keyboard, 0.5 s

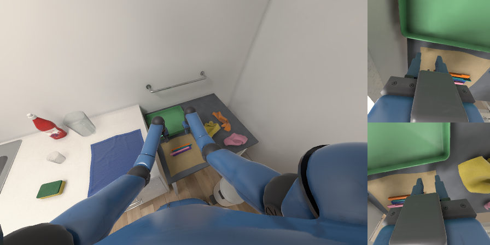R 39 803 536, 0 100 0, 91 0 40, 32. L -154 802 453, 0 100 0, 92 0 40, 39. Base. Head -10 52. Camera 1635, 0 79 61, 100 0 0

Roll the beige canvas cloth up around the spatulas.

R> a1 f34 w1 L> f35 w2 x7
